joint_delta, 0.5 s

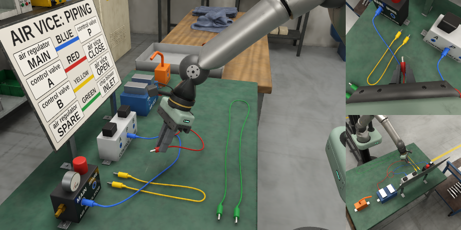R joints -20 34 -2 94 20 30 -36, 632 229 85, 31 26 -91, 63 -78 0, 12. Torso joints 462. Camera 451 863 567, 20 -84 -50, -97 -24 1

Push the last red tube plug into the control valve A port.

R357623272358506556889489
